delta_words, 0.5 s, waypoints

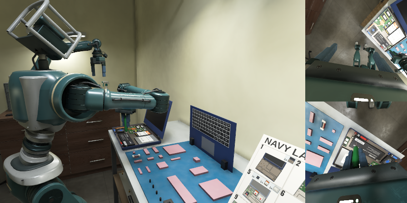R -156 352 984, 0 100 1, -91 0 42, 17. L -380 84 1272, 0 100 0, 78 0 -62, 110. Base. Camera 490, 0 21 98, 100 1 0

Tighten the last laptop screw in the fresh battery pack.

R right 1 down 3 near 15 ccw 43 close 16 L right 0 B500500500
